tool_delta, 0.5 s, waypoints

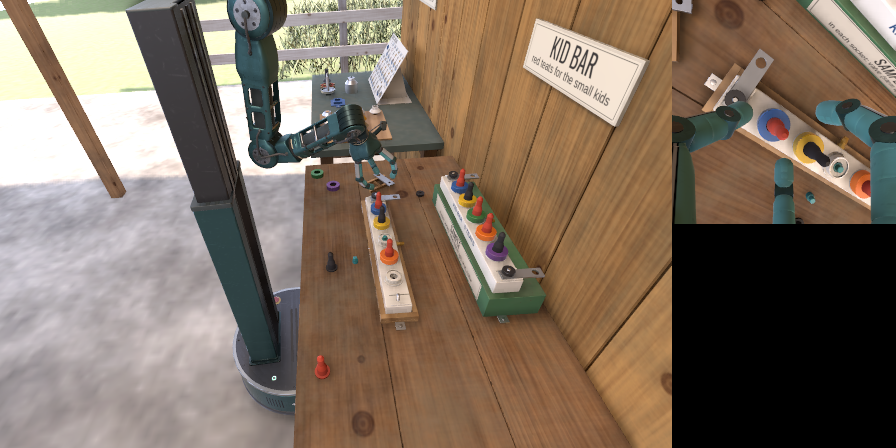R 103 579 915, 42 91 3, 18 -5 -98, 62, tips 0 -39 152, 34 20 153, -35 20 152. Base. Camera 747, -3 64 77, 100 5 0

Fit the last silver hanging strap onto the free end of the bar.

R522453496493539399499t500500500i500500500m500500500 B500500500
